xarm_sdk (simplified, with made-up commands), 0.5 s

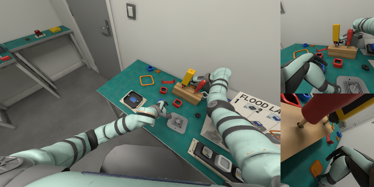R 636 -374 40, 23 -13 -97, 50 87 0, 31, tips 13 9 104, 13 70 106, 5 37 63. L 367 -134 108, -1 -67 -74, -100 -1 1, 43, tips 13 -1 104, 12 -77 105, 5 -36 62. Base. Camera 117 4 597, 59 5 -81, 7 -100 -1
right.set_servo_cartesian([636.1, -373.5, 40.4, -180.0, 15.1, 150.3])
right.set_gripper_position(331)
right.move_thumb(12.8, 9.4, 104.5)
right.move_index(13.1, 69.8, 105.7)
right.move_middle(5.4, 36.9, 62.6)
left.set_servo_cartesian([367.4, -133.6, 108.4, 179.0, -42.3, -89.1])
left.set_gripper_position(455)
left.move_thumb(12.9, -1.1, 104.4)
left.move_index(12.2, -77.4, 105.1)
left.move_middle(5.3, -36.3, 62.1)
base.move(0.0, 0.0, 0.0)

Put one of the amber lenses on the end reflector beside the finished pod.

right.set_servo_cartesian([640.1, -372.7, 13.7, -180.1, 15.2, 150.2])
right.set_gripper_position(240)
right.move_thumb(12.8, 14.4, 104.5)
right.move_index(13.1, 60.7, 105.7)
right.move_middle(4.6, 36.9, 62.2)
left.set_servo_cartesian([367.2, -133.6, 108.5, 179.1, -42.3, -89.1])
left.set_gripper_position(457)
left.move_thumb(12.2, -0.4, 104.3)
left.move_index(12.3, -78.3, 105.1)
left.move_middle(5.3, -36.5, 61.8)
